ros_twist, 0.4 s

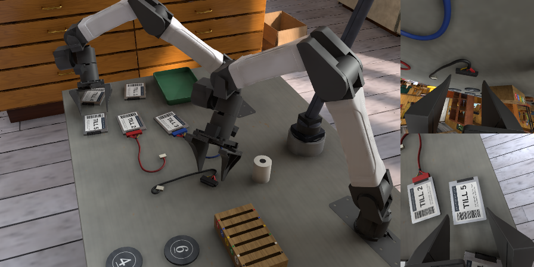R 481 -409 849, 13 56 -82, 97 -23 0, 75. L 295 1 849, 55 33 -77, -50 86 1, 63. Camera 660 650 1534, -36 -71 -61, -89 46 -1

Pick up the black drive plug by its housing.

right_twist: {linear: {x: -0.001, y: -0.002, z: -0.006}, angular: {x: 0.02, y: 0.01, z: 0.00}}
right_gripper: {position: 0.075}
left_twist: {linear: {x: 0.000, y: -0.003, z: -0.003}, angular: {x: -0.01, y: 0.00, z: 0.00}}
left_gripper: {position: 0.063}
